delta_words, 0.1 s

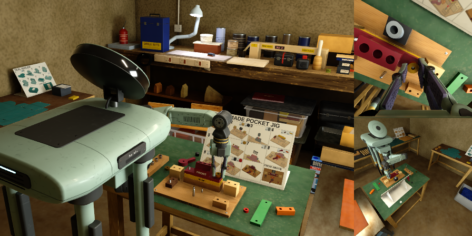R 197 749 1277, 0 100 0, 100 0 -2, 25. Base. Camera 1691, 1 36 93, 100 -2 0

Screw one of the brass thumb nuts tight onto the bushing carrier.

R right 0 cw 26 close 9 B500500500
